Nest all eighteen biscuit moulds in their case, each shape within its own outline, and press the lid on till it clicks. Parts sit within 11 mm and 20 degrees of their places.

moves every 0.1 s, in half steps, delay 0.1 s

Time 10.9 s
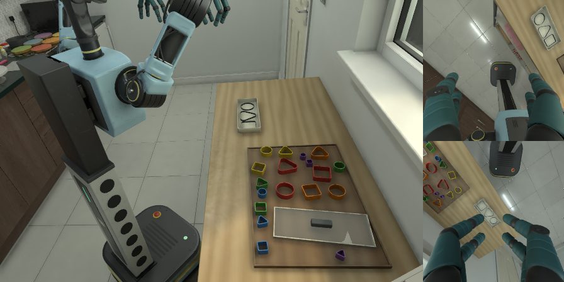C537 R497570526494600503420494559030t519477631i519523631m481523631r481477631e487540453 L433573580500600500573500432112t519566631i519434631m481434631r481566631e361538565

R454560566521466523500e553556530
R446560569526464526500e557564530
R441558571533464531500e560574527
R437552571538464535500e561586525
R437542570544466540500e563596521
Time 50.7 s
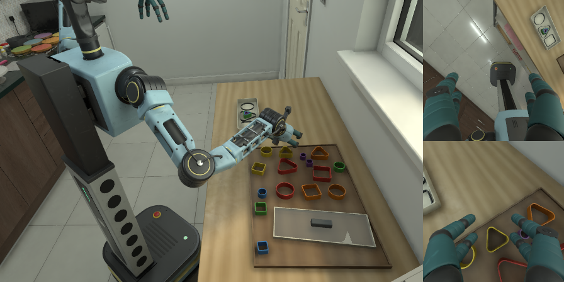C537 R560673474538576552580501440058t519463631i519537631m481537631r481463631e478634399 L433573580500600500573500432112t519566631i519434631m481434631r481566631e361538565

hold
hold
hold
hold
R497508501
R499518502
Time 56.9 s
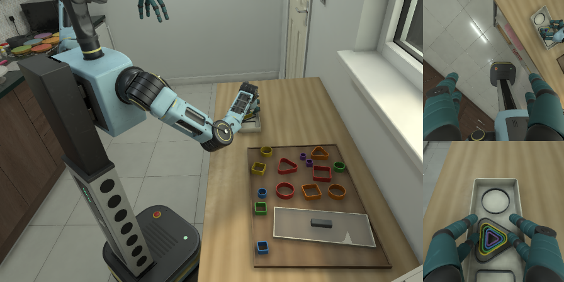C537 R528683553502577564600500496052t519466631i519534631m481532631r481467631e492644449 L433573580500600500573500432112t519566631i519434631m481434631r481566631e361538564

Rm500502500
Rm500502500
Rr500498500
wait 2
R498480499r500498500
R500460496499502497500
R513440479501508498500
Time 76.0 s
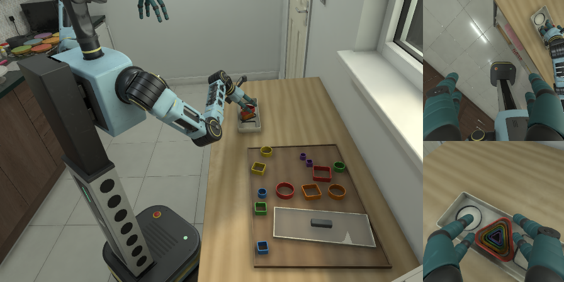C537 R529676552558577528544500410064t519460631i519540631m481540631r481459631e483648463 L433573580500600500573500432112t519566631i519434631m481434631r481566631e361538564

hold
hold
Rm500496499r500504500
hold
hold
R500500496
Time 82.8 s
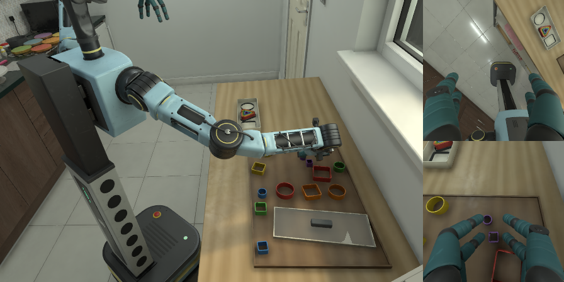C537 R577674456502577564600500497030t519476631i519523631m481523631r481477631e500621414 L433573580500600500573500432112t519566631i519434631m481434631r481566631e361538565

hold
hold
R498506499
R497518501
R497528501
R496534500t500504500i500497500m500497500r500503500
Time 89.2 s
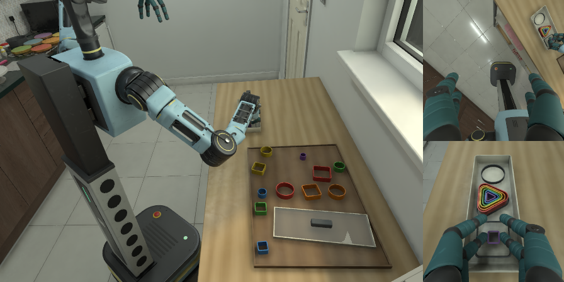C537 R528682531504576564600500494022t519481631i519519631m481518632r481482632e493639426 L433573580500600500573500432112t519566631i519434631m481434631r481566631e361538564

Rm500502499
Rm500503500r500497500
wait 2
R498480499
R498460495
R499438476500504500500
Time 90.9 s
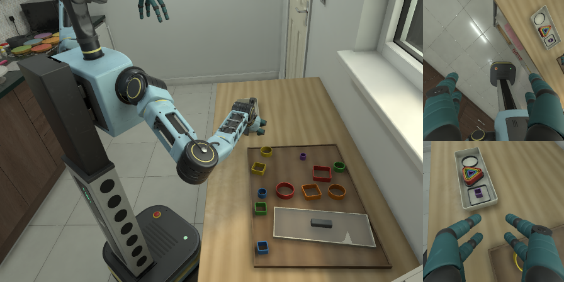C537 R529670488525575561591502460039t519472631i519528631m481527631r481473631e470625389 L433573580500600500573500432112t519566631i519434631m481434631r481566631e361538565

R498500303496558498500e293574505
R495504306496560500500e306568531
R491504309496560500500e329560554
R489504310496560500500e356546562
R485504308497560501500e380538566
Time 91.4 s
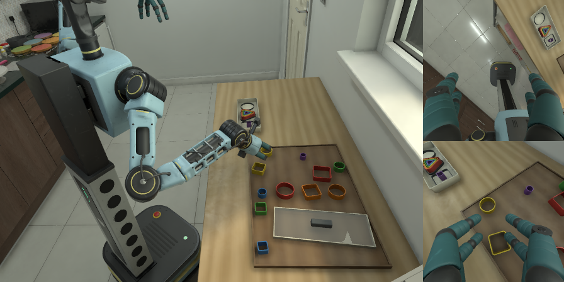C537 R530670450547576546570500428039t519472631i519528631m481527631r481473631e434638393 L433573580500600500573500432112t519566631i519434631m481434631r481566631e361538565

R482506309497560501500e407520553
R482506309497558501500
R482504311497558501500e448510537
R480502310497554501500e465512533
R479502312499552502500
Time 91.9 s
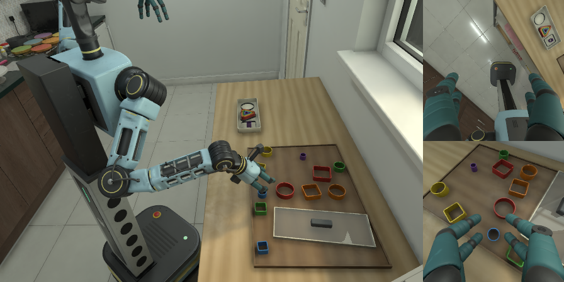C537 R528670414560576525538500408039t519472631i519528631m481527631r481473631e419640401 L433573580500600500573500432112t519566631i519434631m481434631r481566631e361538565

R477502318500548500500
R477504329498544499500
R478506347498538499500
R481510371498530499500
R485516403498522499500
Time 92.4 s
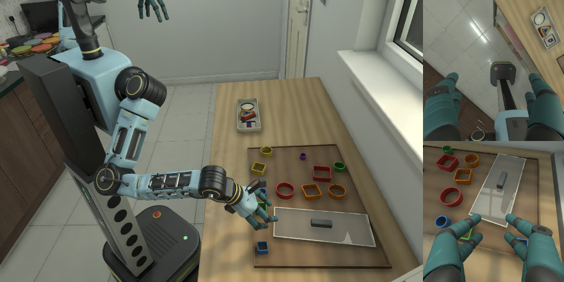C537 R525671380564576507510501401039t519472631i519528631m481527631r481473631e418640401 L433573580500600500573500432112t519566631i519434631m481434631r481566631e361538565

R488520433
R492516462
R495512481
hold
R497502497499502502500
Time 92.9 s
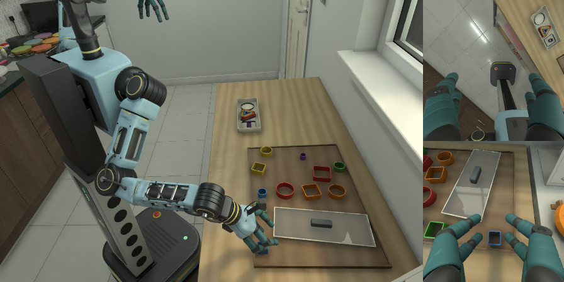C537 R524674370565576502503500400039t519472631i519528631m481527631r481473631e419640400 L433573580500600500573500432112t519566631i519434631m481434631r481566631e361538565

R498500499
hold
hold
R497500501
R497508501
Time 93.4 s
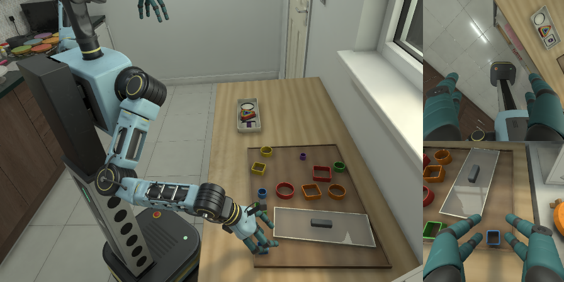C537 R524674369564577502502500400039t519472631i519528631m481527631r481473631e419640400 L433573580500600500573500432112t519566631i519434631m481434631r481566631e361538565

R499520502501502498500
R499530502
R499536502t500504500i500496500m500497500r500504500
R498532499t500509498i500487497m500487496r500512497
R498526499t500503500i500496500m500497500r500503500
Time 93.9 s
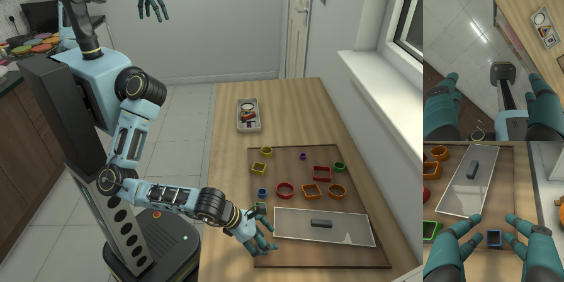C537 R524679369565576501502500400031t519476631i519524631m481524631r481476630e419642402 L433573580500600500573500432112t519566631i519434631m481434631r481566631e361538565

R497516501t500510497i500485495m500485495r500514496
Rt500498501i500503501m500504501r500497501
Rr500497501
Rt500497501i500503502m500501501r500498501
Rt500504499i500494499m500493499r500506499
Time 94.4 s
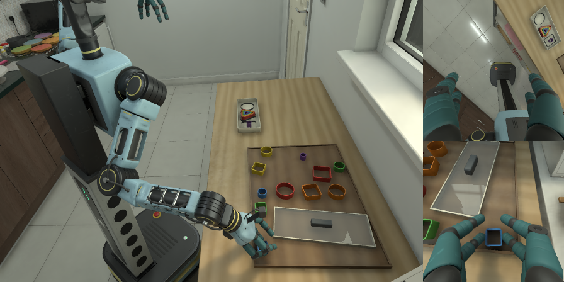C537 R523682370565576501502500400027t519478631i519521631m481523631r481477631e419642403 L433573580500600500573500432112t519566631i519434631m481434631r481566631e361538565

R498500499t500511497i500483495m500483495r500516495
Rt500499500i500500501m500499500r500501500
Rt500497502i500507502r500500501
Rt500495502
hold
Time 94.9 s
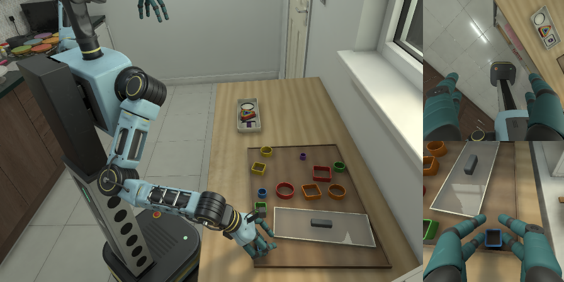C537 R523682369565576501502500400023t519480631i519519631m481522631r481478631e419642403 L433573580500600500573500432112t519566631i519434631m481434631r481566631e361538565

Rr500502500
Ri500501500
Rr500503500
hold
R500496500m500499500r500503499
R500482500
R499464502m500498500
R501442518500498500500
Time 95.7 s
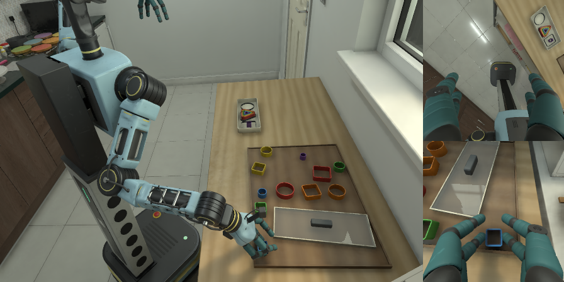C537 R523681369565576501502500400025t519479631i519521631m481522631r481479631e419642402 L433573580500600500573500432112t519566631i519434631m481434631r481566631e361538565

R502430542500492500500m500497500
R507436583500484500500
R511452621500474500500
R515472650500466500500m500497499
R517488665500460500500m500496499
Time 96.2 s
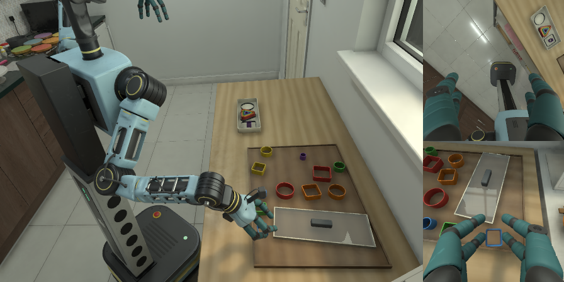C537 R525669383564576506510500401025t519479631i519521631m481522632r481479631e418641402 L433573580500600500573500432112t519566631i519434631m481434631r481566631e361538565

R515496670503456499500
R514498674503452499500e517510500
R513498676503448499500r500503499
R511498675502446501500
R510498677502446501500
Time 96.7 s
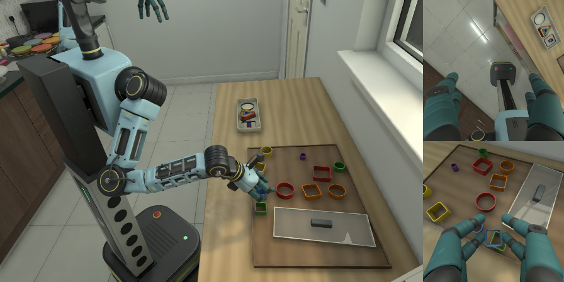C537 R528669412561576523536500407025t519479631i519521631m481521632r481478631e420642403 L433573580500600500573500432112t519566631i519434631m481434631r481566631e361538565

R508498676502444501500m500496499
R507500675502444501500
R504498676500442500500
R502498676500444500500
R502498676500444500500r500504499
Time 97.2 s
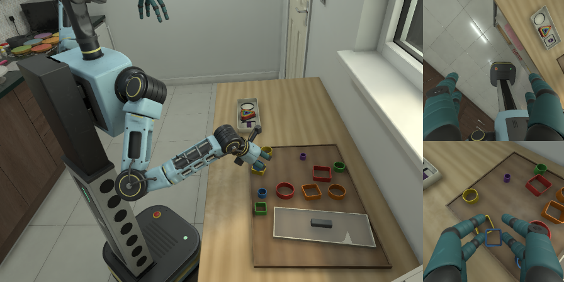C537 R530669451546577544569500428025t519479631i519521631m481521631r481479631e437647401 L433573580500600500573500432112t519566631i519434631m481434631r481566631e361538565

R500498675502444501500
R498498674503444499500m500496498
R497498673501446498500
R497498673501446498500
R496498675500450500500
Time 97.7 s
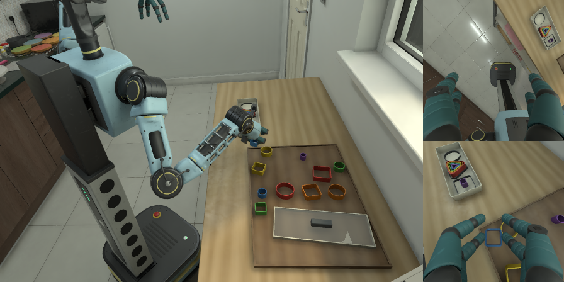C537 R529669482529577557589500454025t519479631i519521631m481521631r481479631e456649405 L433573580500600500573500432112t519566631i519434631m481434631r481566631e361538565

R497498673500452500500m500496499
R495500666500458500500
R495504656501462498500
R495512634501470498500
R496522611503476499500r500505499
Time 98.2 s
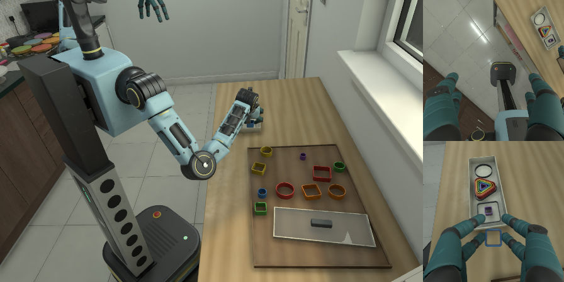C537 R528670518509577563599500485025t519479631i519521631m481521631r481479631e481649426 L433573580500600500573500432112t519566631i519434631m481434631r481566631e361538564

R495530576503484499500
R496536546m500496500
R497528523
R499518508
Rm500495499
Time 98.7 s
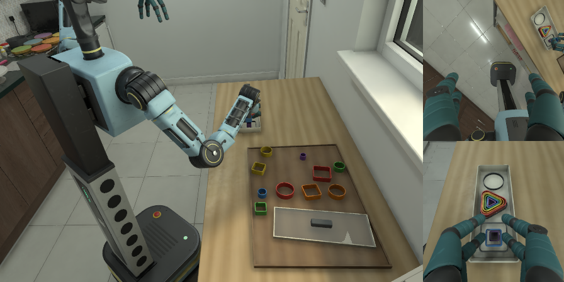C537 R528675531504577564600500494025t519479631i519521631m481522631r481479631e482650434 L433573580500600500573500432112t519566631i519434631m481434631r481566631e361538564

hold
hold
hold
R498500499500502500500
R498504499
R497508501500504500500
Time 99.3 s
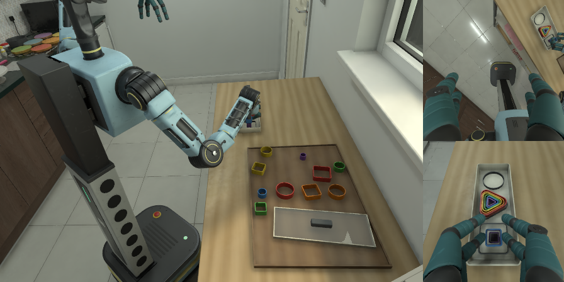C537 R528676531504576564600500494025t519479631i519521631m481521631r481479631e482650434 L433573580500600500573500432112t519566631i519434631m481434631r481566631e361538565

R498512499
R498516499m500494499
R498520499m500494498
R498522499
R498522499
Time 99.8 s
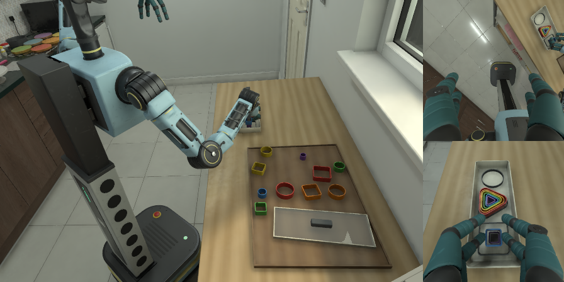C537 R528679531505576564600500492025t519479631i519521631m481521631r481479631e481651434 L433573580500600500573500432112t519566631i519434631m481434631r481566631e361538565

R498518499r500505498
R498514499t500495500i500505500m500500499r500500499
Rm500501499r500499499
Rm500502499r500499499
Rm500502499r500498499
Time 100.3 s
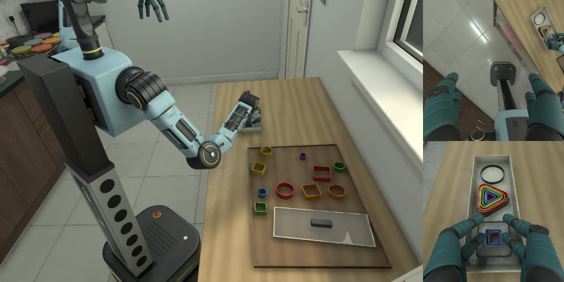C537 R528682531505576564600500492032t519476631i519524631m481522631r481478631e480652434 L433573580500600500573500432112t519566631i519434631m481434631r481566631e361538565

Rm500503500r500498500
R498500499m500503501r500497501
hold
hold
R498480499
R498462495
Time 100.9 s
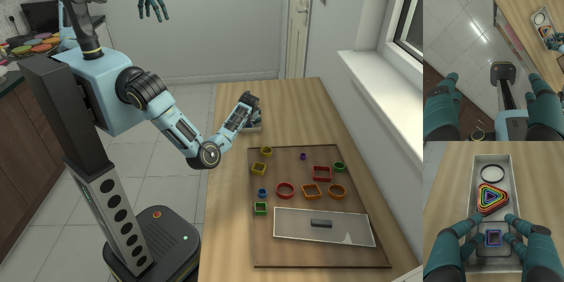C537 R528683531505576564600500492035t519474631i519526631m481526631r481474631e480652434 L433573580500600500573500432112t519566631i519434631m481434631r481566631e361538565

R503442476500504500500
R510434448500512500500
R521444407500524500500
R527460369500536500500t500494500i500505500m500505500r500495500
R532478342500548500500
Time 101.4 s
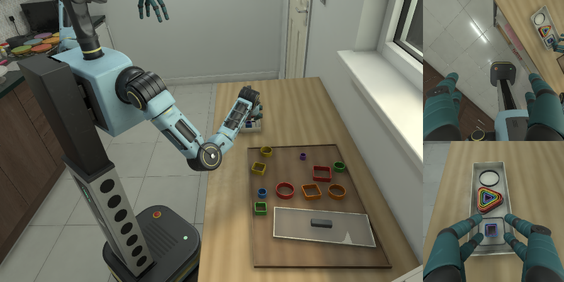C537 R530673522510576564599500485036t519474631i519526631m481526631r481474631e479650425 L433573580500600500573500432112t519566631i519434631m481434631r481566631e361538565

R531488329500556500500
R528494324498562499500
R524498320498566499500
R518500317498570499500m500501500r500499500
R512500315498572499500
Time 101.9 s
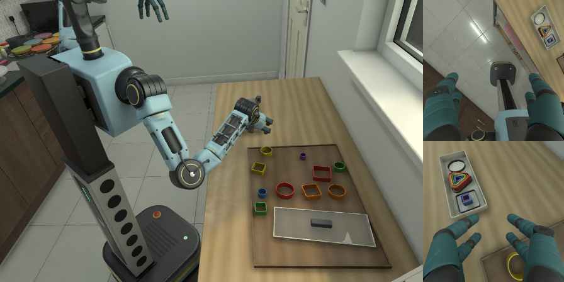C537 R536670493530576558588501453046t519469631i519530631m481530631r481470631e466649410 L433573580500600500573500432112t519566631i519434631m481434631r481566631e361538565

R506500315498572499500
R500500314497574501500
R491500315497574501500
R482502316497574501500
R473502316496572500500
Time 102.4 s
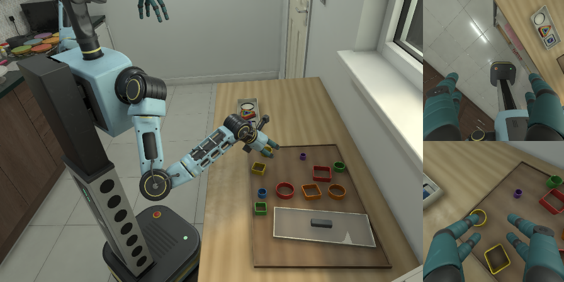C537 R538670457553576538557501418046t519469631i519531631m481531631r481469631e443649403 L433573580500600500573500432112t519566631i519434631m481434631r481566631e361538565

R466502318496570500500
R460502326497566501500e412486516
R457502336498562499500e422484518
R455504355498552499500
R457510377498544499500
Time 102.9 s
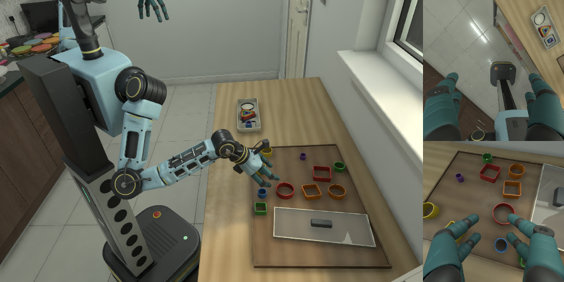C537 R533670423563576511516501401046t519469631i519531631m481531631r481469631e425647406 L433573580500600500573500432112t519566631i519434631m481434631r481566631e361538565

R466516408497532501500
R474520436497522501500
R485518464
hold
R494506493
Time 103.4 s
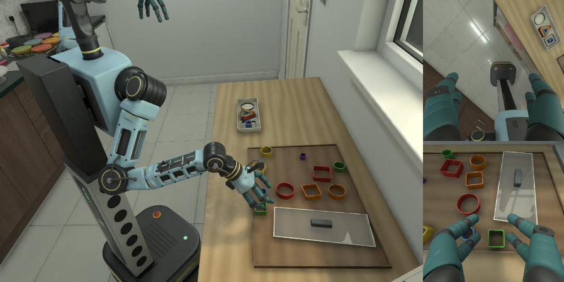C537 R527673405564577497495500400046t519469631i519531631m481531631r481469631e417645409 L433573580500600500573500432112t519566631i519434631m481434631r481566631e361538565

hold
hold
hold
R498510499
R501520498
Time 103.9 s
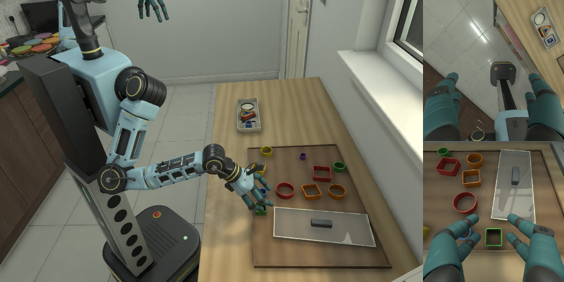C537 R527674404564577496494500400046t519469631i519531631m481531631r481469631e416645409 L433573580500600500573500432112t519566631i519434631m481434631r481566631e361538565

R501530498501502498500
R499534497t500504500i500497500m500497500r500503500
R498532499t500509498i500487497m500488497r500513497
R496528498t500503500i500497500m500497500r500503500
Rt500511498i500483496m500483496r500517496
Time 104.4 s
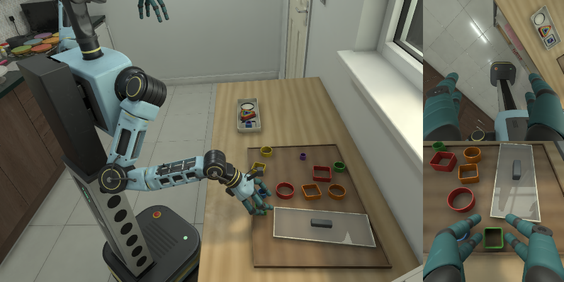C537 R527680404565576496493500400034t519474630i519524630m481525630r481475630e416646411 L433573580500600500573500432112t519566631i519434631m481434631r481566631e361538565

R498508499t500498501i500504501m500503501r500496501
Rm500503501
Rt500497501i500506502m500501501r500499501
Rm500499501
R498500499m500498500r500502500
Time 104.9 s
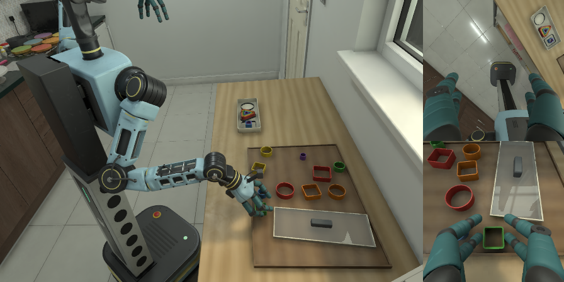C537 R527682404565576496493500400035t519474631i519525631m481527631r481473631e415647412 L433573580500600500573500432112t519566631i519434631m481434631r481566631e361538565

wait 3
Rm500498500r500502500
R498496499
R498480499
R501462503500498500500r500502500
R509440521500492500500e518492473
R522428548500484500500r500503500e534494464
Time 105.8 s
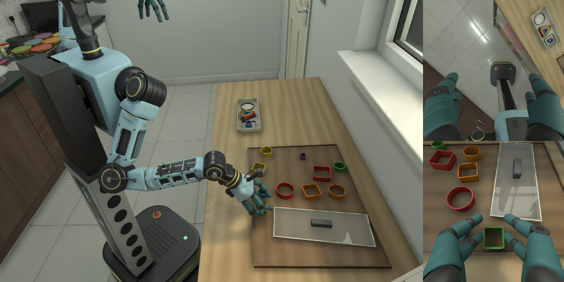C537 R527679404565576496493500400034t519475631i519525631m481526631r481474631e416647411 L433573580500600500573500432112t519566631i519434631m481434631r481566631e361538565

R536438588500470500500m500497499r500503499e554500462
R549458624500456500500e573508465
R553478651500444500500e586510470
R551488667500438500500e594510476
R541494674500432500500
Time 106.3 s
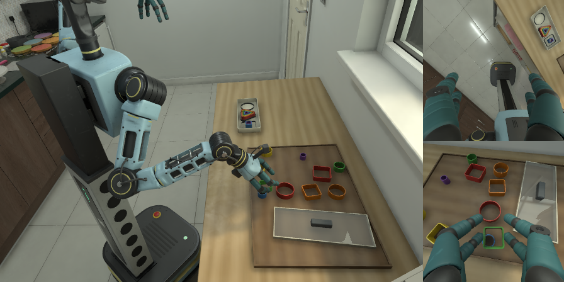C537 R534669421564576508513500401033t519475631i519525631m481525631r481475631e426647405 L433573580500600500573500432112t519566631i519434631m481434631r481566631e361538565

R533496680502428501500
R521498681503426499500
R512498682503426499500
R503496685503426499500
R495496683500426500500m500497500r500503500
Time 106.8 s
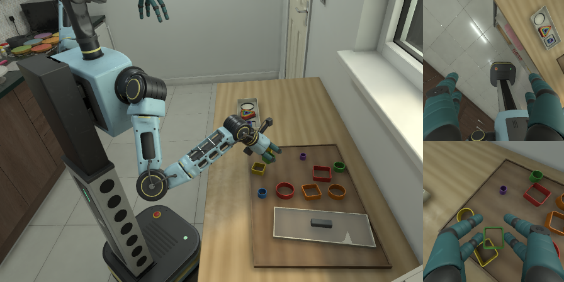C537 R541669460552577539560500420033t519475631i519525631m481525631r481475631e450649404 L433573580500600500573500432112t519566631i519434631m481434631r481566631e361538565

R486496684500426500500e622490528
R478498681500426500500e622488541
R470498680502428501500m500496499r500504499
R465498678502432501500
R460500674503438499500
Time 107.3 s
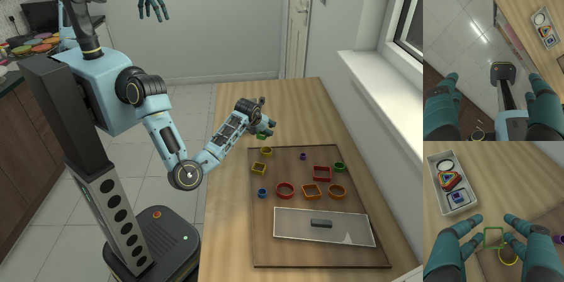C537 R537669497527577558591500458033t519475631i519525631m481525631r481475631e474647413 L433573580500600500573500432112t519566631i519434631m481434631r481566631e361538565

R457502664503444499500
R458510645503454499500
R464518621503464499500
R472528586503476499500
R481534553m500496499
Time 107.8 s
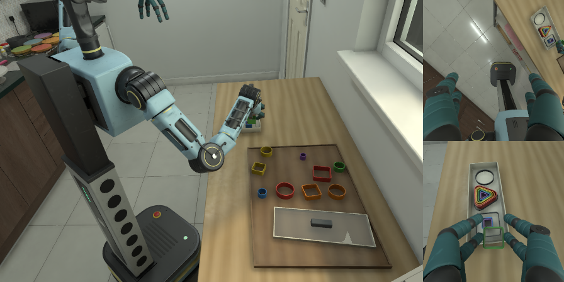C537 R529671526507577563599500489033t519475631i519525631m481525631r481475631e484648430 L433573580500600500573500432112t519566631i519434631m481434631r481566631e361537565

R489528526502492501500r500504499
R494518510
hold
hold
hold
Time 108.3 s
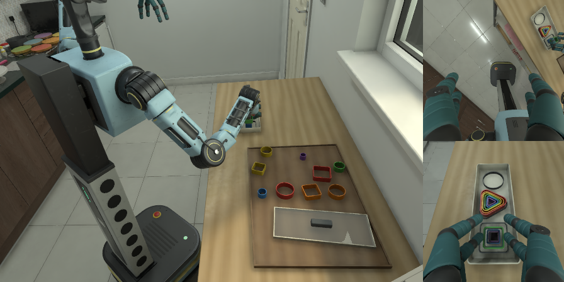C537 R528676530504577564600500494033t519475631i519525631m481525631r481475631e484648432 L433573580500600500573500432112t519566631i519434631m481434631r481566631e361538565

hold
R499500502501502498500
R498504504
R498508504
R497514501m500495499r500505499
R498518499
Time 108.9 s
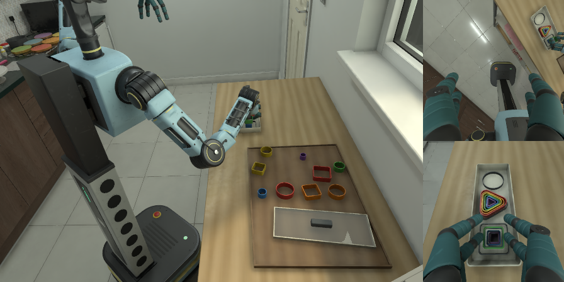C537 R528677531505576564600500493033t519475631i519525631m481525631r481475631e484649433 L433573580500600500573500432112t519566631i519434631m481434631r481566631e361538565

R499522497
R499522497
R498522499
R498518499
R498514499t500495500i500505500m500500499r500500499
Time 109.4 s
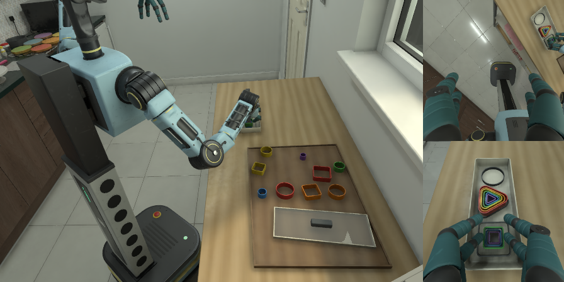C537 R528681531505576564600500493033t519475631i519525631m481525631r481475631e483650432 L433573580500600500573500432112t519566631i519434631m481434631r481566631e361538565

R498508499m500501499r500499499
R498504499m500502499r500498499
Rm500502499r500498499
Rm500503500r500497500
hold
